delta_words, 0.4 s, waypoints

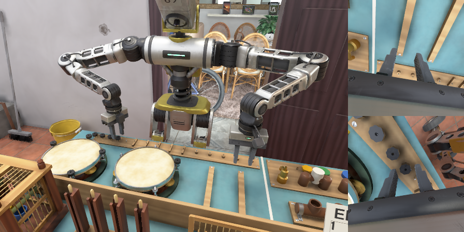R -256 554 830, 0 100 0, 59 -1 80, 36. L 235 484 570, 0 100 0, -97 0 24, 37. Base. Camera 1398, 0 48 88, 100 0 0

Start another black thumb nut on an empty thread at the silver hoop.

R down 13 tipaway 0 L left 1 tipaway 0 B500500500
